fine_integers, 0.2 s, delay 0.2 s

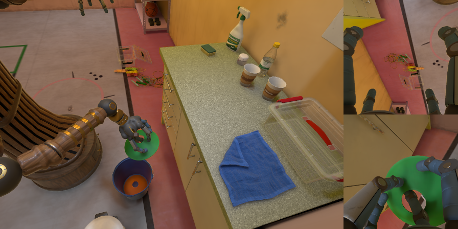R 655 -452 760, 55 -26 -79, -72 34 -61, 0, tips 0 -5 177, 58 0 179, 0 13 180, -58 0 179. L 534 424 1093, 18 -7 -98, -89 -44 -14, 195, tips 0 110 179, 110 0 179, 0 -110 179, -110 0 179. Camera 569 -954 1607, 24 58 -78, 95 -30 7
65525,-45239,75965,-14352,22735,-7734,0,0,-473,17674,5785,2,17914,3,1344,17988,-5786,2,17915,53447,42443,109325,-26120,16405,-2973,19540,0,10978,17881,10986,0,17877,0,-10985,17878,-10986,0,17877

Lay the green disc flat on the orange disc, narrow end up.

61146,-44742,66590,-14689,23601,-6811,0,0,266,17203,5752,2,17907,3,508,17553,-5752,3,17909,53478,42457,109301,-26121,16403,-2991,19540,0,10979,17881,10987,0,17877,0,-10987,17877,-10987,0,17877
